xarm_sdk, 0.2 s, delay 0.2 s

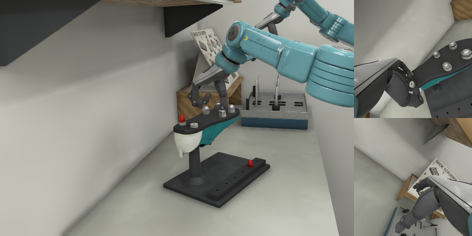R 532 -196 354, 0 0 -100, 100 0 0, 96, tips 15 -12 123, 21 106 124, 4 106 125. L 550 318 231, 1 0 -100, -100 2 -1, 20, tips 17 -22 107, 17 -71 107, 6 -43 74. Base. Camera 197 1125 470, 47 -84 -28, -88 -48 -5
right.set_servo_cartesian([531.8, -195.6, 353.7, -180.0, 0.0, 90.0])
right.set_gripper_position(850)
right.move_thumb(15.0, -12.0, 123.1)
right.move_index(21.2, 105.6, 124.3)
right.move_middle(4.0, 106.3, 125.3)
left.set_servo_cartesian([550.5, 317.6, 230.5, -179.5, 0.1, -91.0])
left.set_gripper_position(175)
left.move_thumb(16.6, -22.5, 106.6)
left.move_index(17.1, -71.2, 107.4)
left.move_middle(6.5, -43.2, 74.0)
base.move(0.0, 0.0, 0.0)

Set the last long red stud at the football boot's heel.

right.set_servo_cartesian([532.4, -195.6, 353.3, -180.0, 0.0, 90.0])
left.set_servo_cartesian([465.3, 276.9, 209.1, -179.9, 0.0, -83.6])
left.set_gripper_position(178)
left.move_thumb(16.3, -22.7, 106.6)
left.move_index(17.1, -71.3, 107.4)
left.move_middle(6.5, -43.8, 73.5)
base.move(0.1, 0.0, 0.0)
